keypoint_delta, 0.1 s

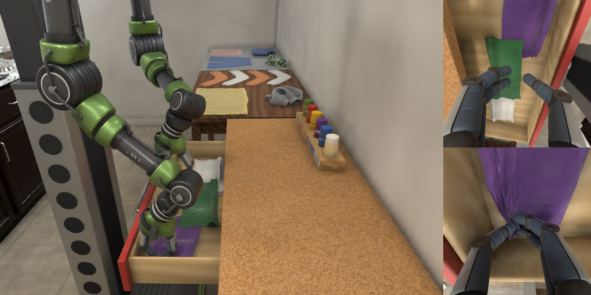R -178 640 633, -6 100 0, 100 6 -4, 0, tips 0 -8 146, 12 4 147, -12 5 147. L -144 516 831, 11 99 -1, -99 11 4, 19, tips 0 19 145, 12 -17 146, -12 -17 146. Base. Camera 1369, -1 45 89, 100 2 0

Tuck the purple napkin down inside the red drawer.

R502503500498499500498499500t500511495i500491496m500491496 L500500500t500501500i500500500m500500500 B500500500
